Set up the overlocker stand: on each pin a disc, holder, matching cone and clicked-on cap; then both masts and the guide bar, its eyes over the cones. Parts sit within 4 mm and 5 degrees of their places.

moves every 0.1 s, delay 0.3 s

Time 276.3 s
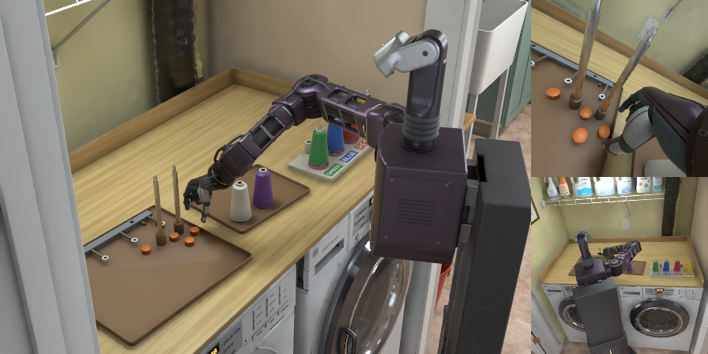C531 R457745616482597486434499575035t513507605i513572605m505536562r492533556l482533550e528684650

R502499499
R503499499
hold
hold
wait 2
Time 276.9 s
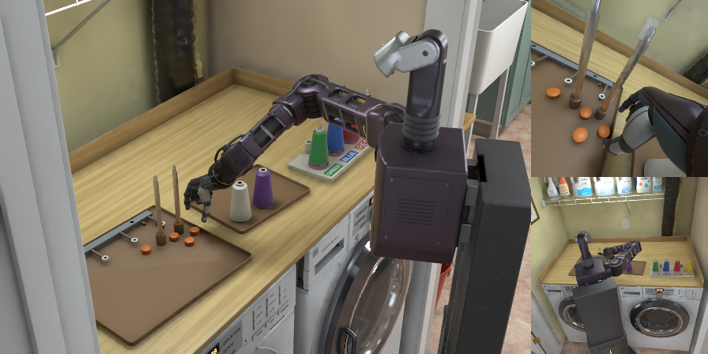C531 R458745616482597486434499575035t513507605i513572605m505536562r492533556l482533550e529684650

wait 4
Rt500504500i500494500
Rt500510500
Ri500494500
Rt500504500i500495500
Rt500503500i500495501
Ri500497500
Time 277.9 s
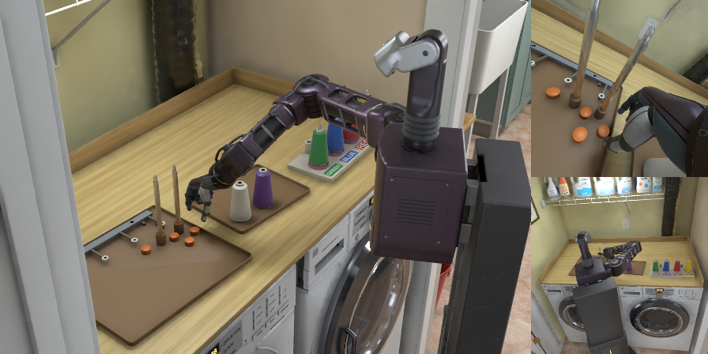C531 R458745616482597486434499575027t513512605i513567605m505536562r492533556l482533550e529684650

Rt500508499i501493499m500500499r500501498l500500498
Rt500502500i500496500m500500501r500500499l500500499
R500501499t500499500i500501500m500500501r500500501l501500500
R499508499m500500501r500500501l500500501
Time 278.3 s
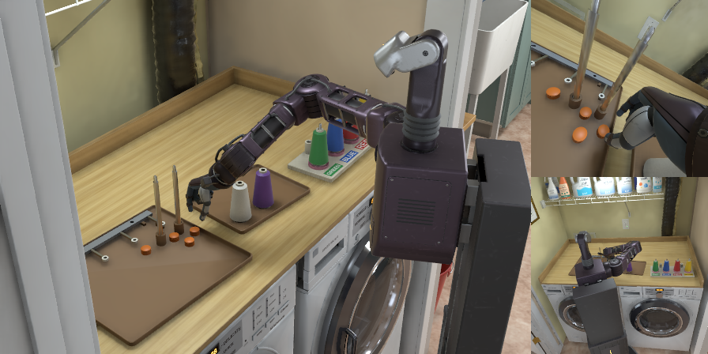C531 R458745616482597486434499575020t513517605i513562605m505536562r492533556l482533550e529684650

R498517499l500500501
R497524498e495510495
R497526498e494510494
R497522497
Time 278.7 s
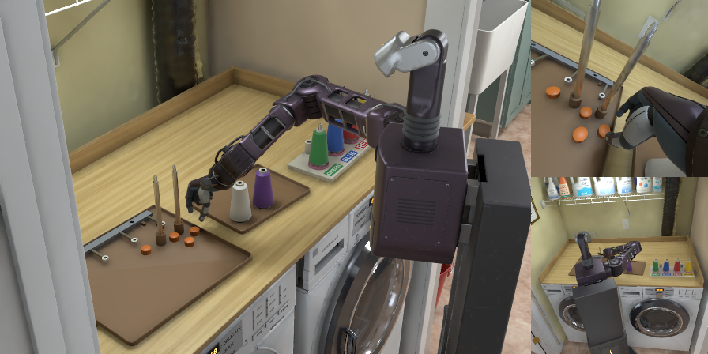C531 R458747617482597486434499575019t513517604i513562605m505536563r492534556l482533550e528685650

R499517498
R500509498
R501504499500500500500
hold
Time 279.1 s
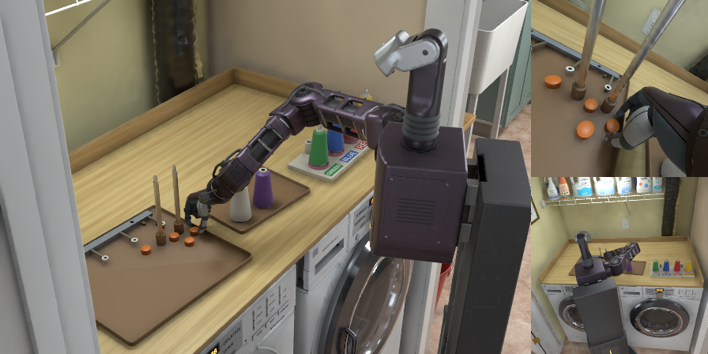C531 R456757616482597486434499575020t513517604i513562605m505536563r492534556l482533550e526689648

hold
Rt500505500i500496500
hold
Rt500505500i500496500
R500499499t500505500i500496500
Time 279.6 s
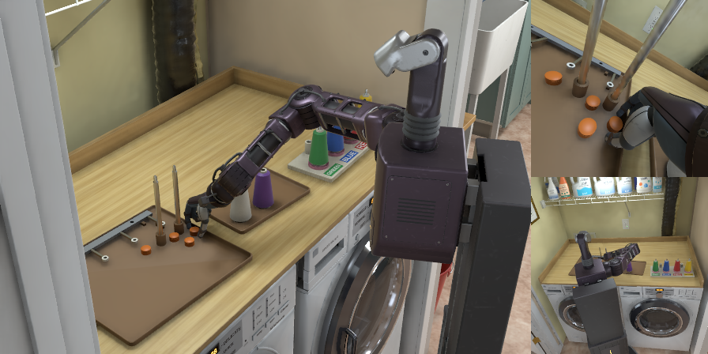C531 R456758616483597486434499575019t513517604i513562605m505536563r492534556l482533550e526690647

Ri500496500
Rt500504500i500496500
Rt500502499i500498499
Rt500508498i501493498m500500498r500500498l501501499
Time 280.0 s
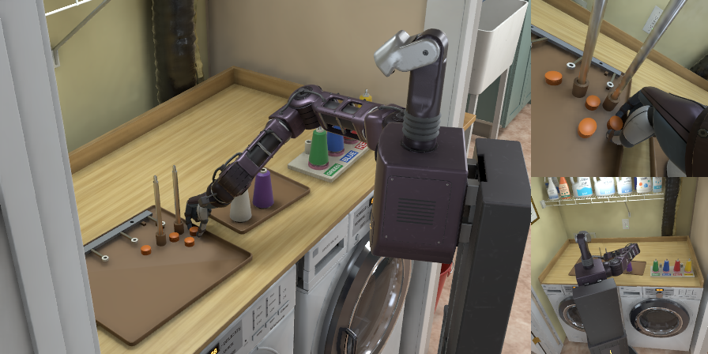C531 R456758616483597486434499575012t513522605i513558605m505536563r492534556l482533550e526690647

Rt501513496i502488496m500500497l501500498
Rt501514496i502487496r500500497l501500498
Ri501486496m500500497l501500498
Rm500500497r500500498l501500498
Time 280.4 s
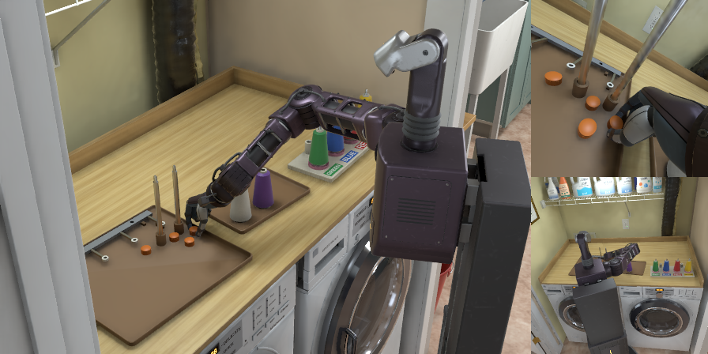C531 R456758616483597486434499575009t513524604i513556605m505536562r492534555l482533550e526690647

Rr500500498l500500498
Rm500500497r500500498l500500498
hold
Ri502487496m500500497r500500498l500500498
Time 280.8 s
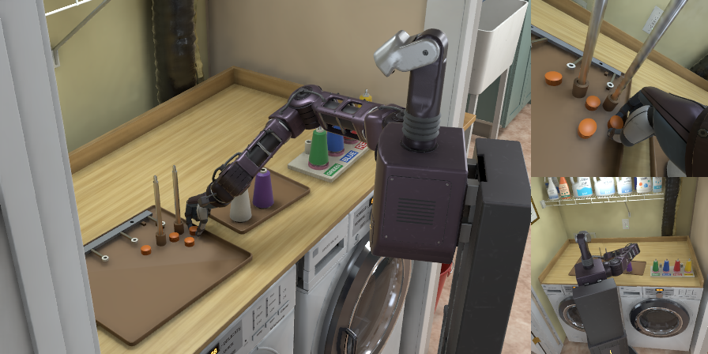C531 R456758616483597486434499575008t513525604i513555605m505537557r492534552l483533547e526690647

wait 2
R501496499m500501499r500501498l500501499
R501490499
R502484502
R506480509500499500500
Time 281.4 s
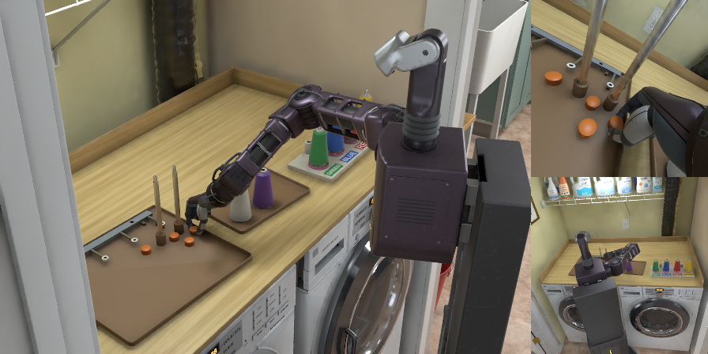C531 R456758616483597486434499575008t513525604i513555605m505537554r492534549l482533544e526690647

R511479520500498500500
R518477533500497500500
R522476542500496500500e543483526
R525475547500495500500e547483524
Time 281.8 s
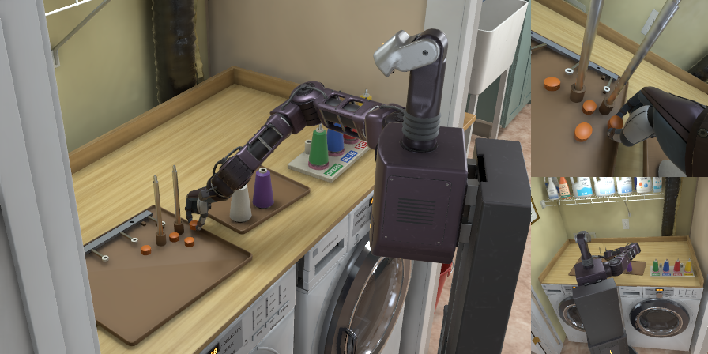C531 R457752618483597486433499575009t513525604i513555605m505538553r492534548l482534544e530687651

R526475548500495500500
R527476548500495500500
R529477548500496500500
R531478548501497500500
